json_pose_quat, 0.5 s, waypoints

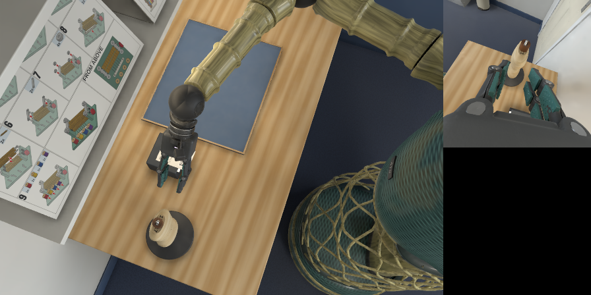R 734 186 320, 0 68 -73, 100 1 1, 41. Base. Camera 527 401 1369, 10 -31 -95, -95 -30 0
{"arm": {"position": [0.734, 0.186, 0.320], "rotation": [0.256, -0.653, -0.664, -0.260], "gripper": 0.041}, "base": [0.000, 0.000, 0.000]}

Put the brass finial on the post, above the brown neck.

{"arm": {"position": [0.738, -0.005, 0.249], "rotation": [0.208, -0.569, -0.780, -0.156]}}
